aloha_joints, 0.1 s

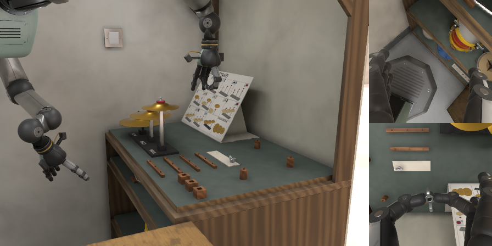R joints 106 33 -127 65 -70 23 47, 646 -354 1060, 0 -1 -100, 27 96 -1, 9, tips 0 -16 128, 23 82 144, 0 11 130, -23 78 145. L joints 16 -4 -95 82 -69 -107 -84, 208 -81 773, 53 15 -83, 37 -93 6, 126, tips 0 76 145, 23 -74 147, 0 -74 147, -23 -74 147. Torso joints 864. Base. Camera -301 -1240 1254, 66 71 -24, 73 -68 -1
[0.275, -0.064, -1.658, 1.430, -1.206, -1.866, -1.465, 1.00, 0.000, 0.076, 0.145, 0.023, -0.074, 0.147, 0.000, -0.074, 0.147, -0.023, -0.074, 0.147, 1.844, 0.580, -2.208, 1.133, -1.224, 0.401, 0.821, 0.07, 0.000, -0.016, 0.128, 0.023, 0.082, 0.144, 0.000, 0.011, 0.130, -0.023, 0.078, 0.145, 0.864, 0.000, 0.000, 0.000]

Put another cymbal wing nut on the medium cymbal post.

[0.276, -0.065, -1.660, 1.429, -1.205, -1.864, -1.463, 1.00, 0.000, 0.076, 0.145, 0.023, -0.074, 0.147, 0.000, -0.074, 0.147, -0.023, -0.074, 0.147, 1.880, 0.564, -2.238, 1.145, -1.222, 0.433, 0.724, 0.00, 0.000, -0.008, 0.124, 0.023, 0.082, 0.144, 0.000, -0.001, 0.123, -0.023, 0.078, 0.145, 0.864, 0.000, 0.000, 0.000]
